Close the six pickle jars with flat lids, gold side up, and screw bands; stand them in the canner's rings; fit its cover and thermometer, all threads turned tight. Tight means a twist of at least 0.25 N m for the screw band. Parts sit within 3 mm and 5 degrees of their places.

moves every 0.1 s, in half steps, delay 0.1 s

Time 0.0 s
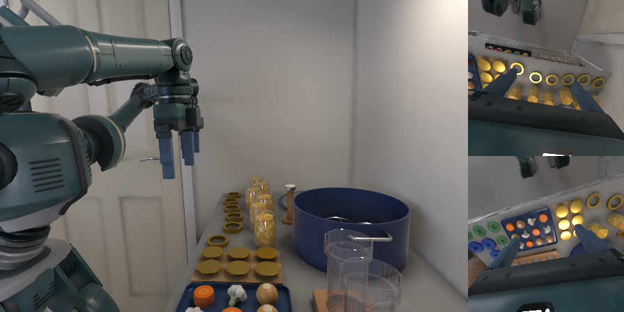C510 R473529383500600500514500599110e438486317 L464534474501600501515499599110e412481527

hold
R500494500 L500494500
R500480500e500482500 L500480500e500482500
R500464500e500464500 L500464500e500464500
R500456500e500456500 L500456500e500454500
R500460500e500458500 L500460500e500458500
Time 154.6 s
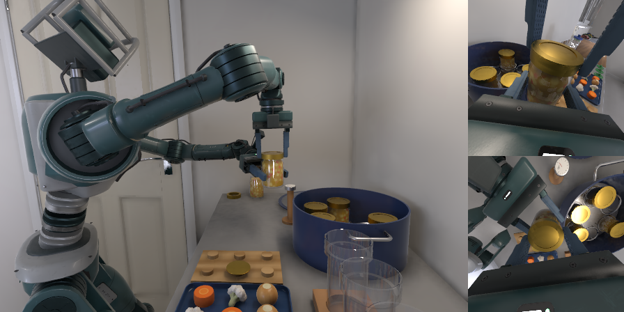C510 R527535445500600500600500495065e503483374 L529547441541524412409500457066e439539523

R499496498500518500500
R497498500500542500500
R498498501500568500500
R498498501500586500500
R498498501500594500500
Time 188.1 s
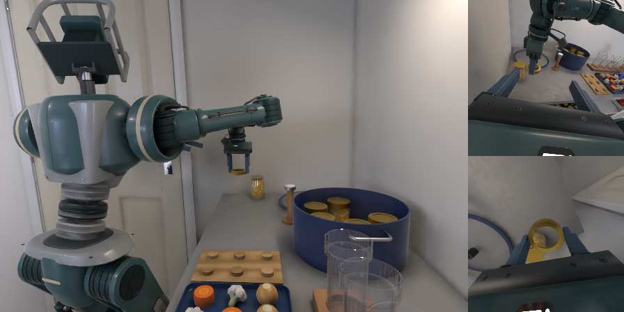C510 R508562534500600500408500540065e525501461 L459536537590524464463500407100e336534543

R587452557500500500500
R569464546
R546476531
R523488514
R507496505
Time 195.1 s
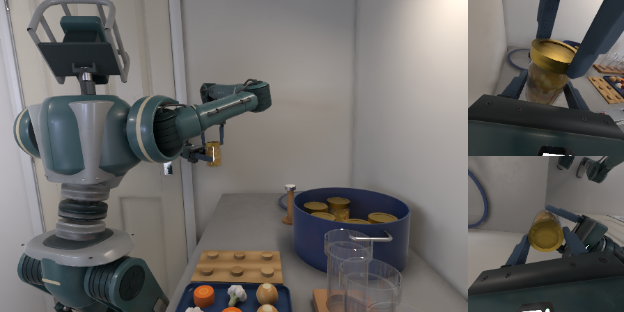C510 R477535530500600500402500478065e519489468 L481547529590524465463500407065e356539541

hold
hold
hold
R500498500500520500500
R500498500500544500500
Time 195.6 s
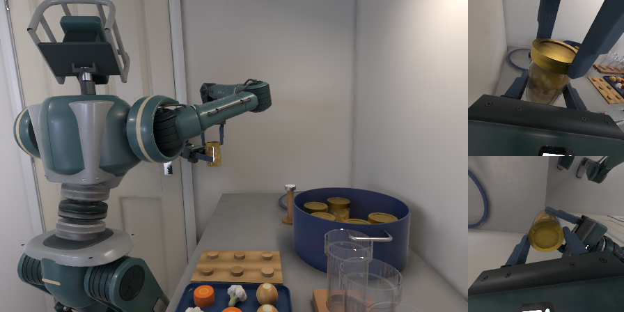C510 R477535530500600500401500483065e519489468 L481547528590524464463500407065e356539541

R500498500500570500500
R500498500500590500500e497486497
R500498500500602500500
R497498500500604500500
R499498498500604500500
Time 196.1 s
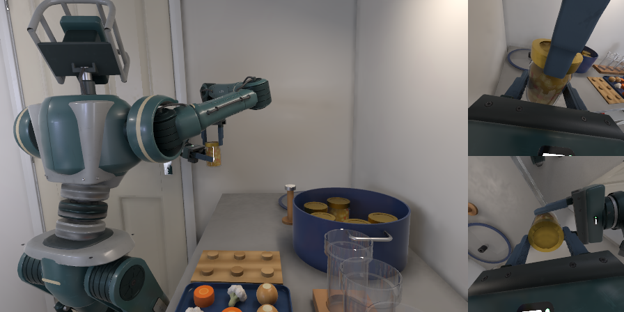C510 R477535530500600500419500559065e519487468 L481547528590524464463500407065e356539541

R500498500500602500500e496484495
R500498500500602500500
R498498501500604500500
R498500501500604500500e496486498
R498500501500602500500
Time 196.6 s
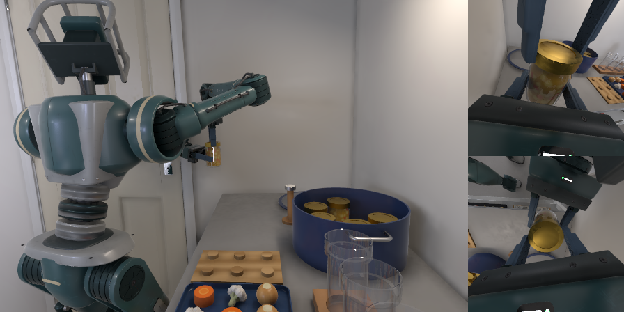C510 R477535530500600500501500600065e518483467 L481547529590524464463499407065e356539541

R499498498500602500500
R499500498500604500500e496486495 L500498497
R500500500500604503500
R498498501500604503500e493482495
R498500501500604500500
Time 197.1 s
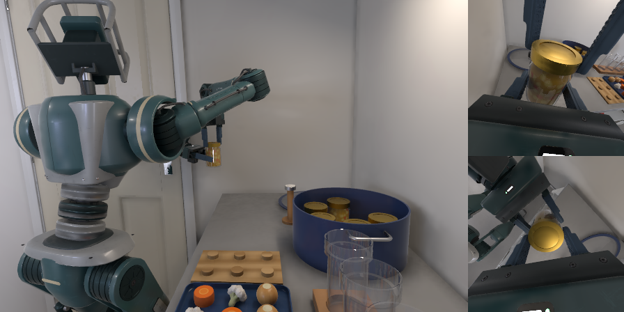C510 R477535530500600500582500558065e517480466 L481547528590524464463499407065e356538541

R498500501500602500500
R500500500500602500500
R500500500501604502500e493482495
R500500500501604502500
R498500501501604502500
